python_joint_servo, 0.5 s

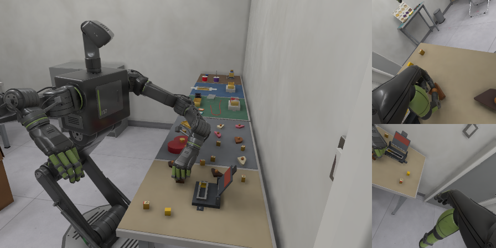R joints 98 116 -73 135 91 -75 21, 289 -423 202, 0 0 -100, 100 -1 0, 96, tips 15 -12 123, 21 106 124, 4 106 125, -13 107 122, -28 104 102. L joints 69 13 -75 70 96 -67 -52, 486 -60 11, 0 -1 -100, 19 98 -1, 2, tips 18 -33 106, 18 -58 108, 6 -43 71, -10 -40 63, -21 -39 56. Torso joints 350. Base. Camera 862 -843 611, -39 84 -38, 90 43 3
right.servo_j([1.707, 2.022, -1.279, 2.348, 1.595, -1.301, 0.360])
right.gripper.move(0.096)
right.move_thumb(0.015, -0.012, 0.123)
right.move_index(0.021, 0.106, 0.124)
right.move_middle(0.004, 0.106, 0.125)
right.move_ring(-0.013, 0.107, 0.122)
right.move_little(-0.028, 0.104, 0.102)
left.servo_j([1.207, 0.222, -1.310, 1.228, 1.677, -1.173, -0.902])
left.gripper.move(0.002)
left.move_thumb(0.018, -0.033, 0.106)
left.move_index(0.018, -0.058, 0.108)
left.move_middle(0.006, -0.043, 0.071)
left.move_ring(-0.010, -0.040, 0.063)
left.move_little(-0.021, -0.039, 0.056)
torso.move(0.350)
base.move(0.000, 0.000, 0.000)

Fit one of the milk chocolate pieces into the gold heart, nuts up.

right.servo_j([1.707, 2.022, -1.277, 2.350, 1.594, -1.302, 0.362])
left.servo_j([1.253, 0.359, -1.268, 1.439, 1.675, -1.208, -0.735])
left.gripper.move(0.001)
left.move_thumb(0.018, -0.036, 0.105)
left.move_index(0.019, -0.054, 0.106)
left.move_middle(0.006, -0.044, 0.067)
left.move_ring(-0.010, -0.041, 0.059)
left.move_little(-0.021, -0.041, 0.053)
